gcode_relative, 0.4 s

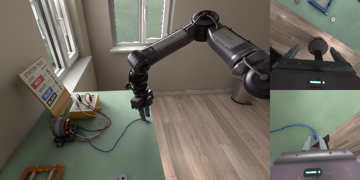R 264 -536 33, -8 19 -98, -92 -39 0, 24. L 466 120 280, 0 0 -100, 0 -100 0, 110. Base. Camera 549 -98 534, -39 -74 -56, -88 47 -1

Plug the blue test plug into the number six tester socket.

T1 G91 G1 X-1.0 Y1.4 Z-5.9 A0.0 B0.0 C0.2 S24.4
T2 G91 G1 X-0.4 Y0.2 Z0.2
